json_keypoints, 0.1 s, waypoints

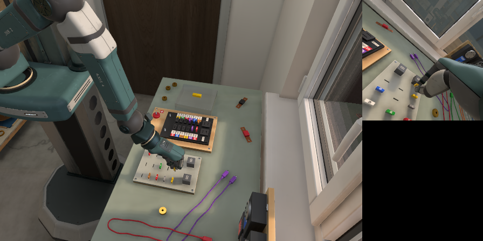R 114 529 777, 1 9 -100, 13 99 9, 0, tips 15 36 124, 17 50 125, 7 45 63. Base. Camera 588 656 1533, -66 -15 -73, -21 98 -1
{"arm": {"points": [112.2, 518.2, 896.3, 112.4, 518.8, 775.9, 114.9, 538.5, 777.7], "thumb": [15.0, 35.8, 124.5], "index": [16.9, 50.5, 125.2], "middle": [6.6, 44.6, 63.1]}, "base": [0.0, 0.0, 0.000]}

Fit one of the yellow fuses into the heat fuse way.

{"arm": {"points": [111.6, 517.9, 895.4, 112.0, 518.4, 774.9, 114.3, 538.4, 776.7], "thumb": [18.0, 47.8, 121.5], "index": [17.7, 45.2, 122.8]}, "base": [-22.1, 0.0, 0.000]}
